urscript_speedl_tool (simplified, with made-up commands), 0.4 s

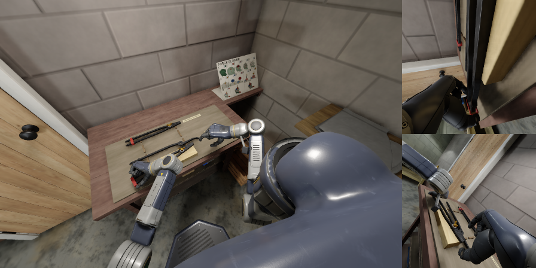R 28 535 388, -49 87 9, -85 -50 15, 32, tips 15 14 125, 15 80 125, 6 44 74, -10 41 66, -21 39 60. L -308 622 233, -62 60 -51, 63 1 -77, 29, tips 16 -14 124, 16 -71 125, 7 -45 63, -10 -43 55, -22 -42 51. Base. Camera 668, 0 77 64, 100 0 0

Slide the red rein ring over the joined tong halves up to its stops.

right: speedl(in_tool([0.000, 0.000, 0.000, 0.00, 0.00, 0.00]), a=5)
right: rq_move(168)
right: set_thumb([0.000, 0.000, 0.000])
right: set_index([0.000, 0.000, 0.000])
right: set_middle([0.000, 0.000, 0.000])
right: set_ring([0.000, 0.000, 0.000])
right: set_little([0.000, 0.000, 0.000])
left: speedl(in_tool([-0.001, 0.000, -0.002, 0.00, 0.00, 0.00]), a=5)
left: rq_move(218)
left: set_thumb([0.003, 0.000, 0.000])
left: set_index([0.000, 0.000, 0.000])
left: set_middle([0.000, 0.000, 0.000])
left: set_ring([0.000, 0.000, 0.000])
left: set_little([0.000, 0.000, 0.000])
set_base([0.000, 0.000, 0.000])
